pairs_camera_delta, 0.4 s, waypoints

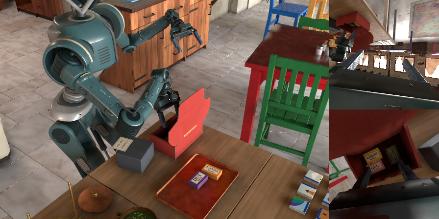R 30 48 1430, 23 89 40, -75 43 -51, 76. L 128 -319 1656, 43 82 -38, 90 -34 28, 110. Base. Camera 942, 0 -83 -56

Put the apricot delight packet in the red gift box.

R: position x=-41 y=-10 z=-144 rotation rx=+6.2 ry=+24.6 rz=+3.6 grip=+16 | L: position x=+0 y=+0 z=+0
